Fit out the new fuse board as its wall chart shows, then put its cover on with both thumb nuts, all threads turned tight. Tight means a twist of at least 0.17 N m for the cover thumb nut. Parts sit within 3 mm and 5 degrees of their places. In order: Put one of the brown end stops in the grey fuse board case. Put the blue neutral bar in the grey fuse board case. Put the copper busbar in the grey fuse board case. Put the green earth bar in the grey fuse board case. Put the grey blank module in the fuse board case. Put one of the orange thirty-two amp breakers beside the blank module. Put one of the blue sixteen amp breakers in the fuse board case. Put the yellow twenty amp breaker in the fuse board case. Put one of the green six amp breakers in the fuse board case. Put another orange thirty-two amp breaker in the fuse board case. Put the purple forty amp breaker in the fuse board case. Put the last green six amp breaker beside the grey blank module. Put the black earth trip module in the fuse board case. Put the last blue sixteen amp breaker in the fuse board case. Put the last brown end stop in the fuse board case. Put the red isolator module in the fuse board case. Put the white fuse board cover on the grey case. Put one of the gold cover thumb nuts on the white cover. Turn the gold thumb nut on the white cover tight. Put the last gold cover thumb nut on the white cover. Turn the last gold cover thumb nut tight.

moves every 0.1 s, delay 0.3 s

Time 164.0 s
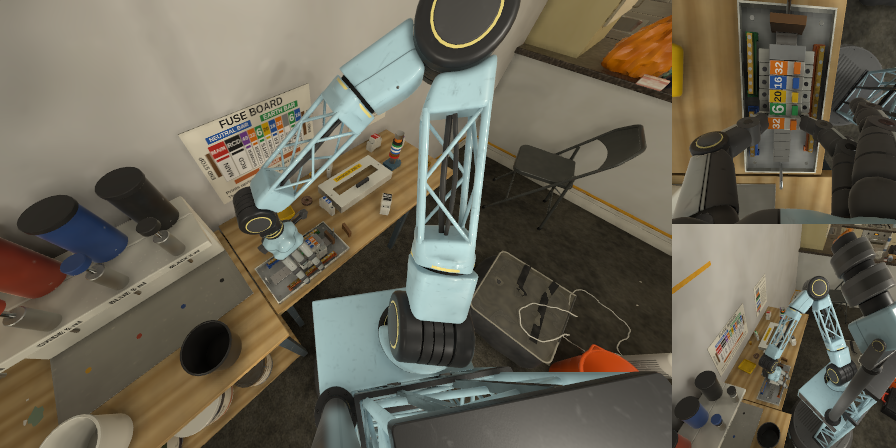C556 R467668331517598512566498425037t500468675i530594677m500529678r470596676e543529348

R501501499
R501503499
R501506499
R501510500
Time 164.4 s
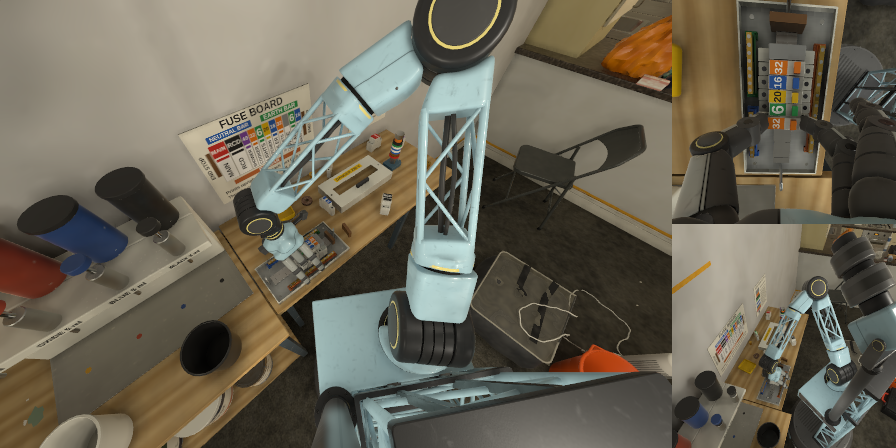C556 R467669331517598512566498425037t500468675i530594677m500529678r470596676e542529348

R502513501
R502514501
hold
R503512501499500499500
